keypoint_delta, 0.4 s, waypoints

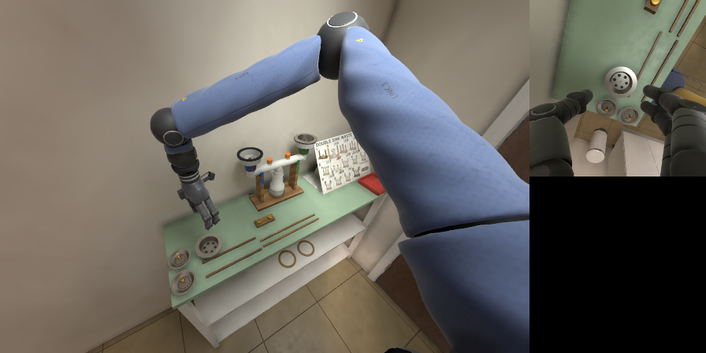R -234 525 432, 0 100 0, 74 0 -67, 83, tips 0 -54 177, 15 52 179, -15 52 179. Base. Head -8 38. Camera 717, 0 62 79, 100 0 0

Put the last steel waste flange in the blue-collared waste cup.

R487545476492503541510498451t500480499i500520499m500520499 B500500500 E501500
